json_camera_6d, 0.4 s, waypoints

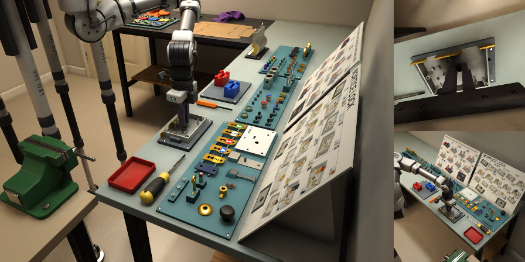R -42 -32 943, 2 83 56, 44 -51 74, 12. Camera 529, -2 -83 -56
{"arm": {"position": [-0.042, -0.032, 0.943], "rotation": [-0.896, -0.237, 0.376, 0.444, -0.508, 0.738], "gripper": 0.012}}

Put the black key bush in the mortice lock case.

{"arm": {"position": [-0.040, -0.033, 0.942], "rotation": [-0.896, -0.235, 0.376, 0.443, -0.508, 0.738], "gripper": 0.000}}
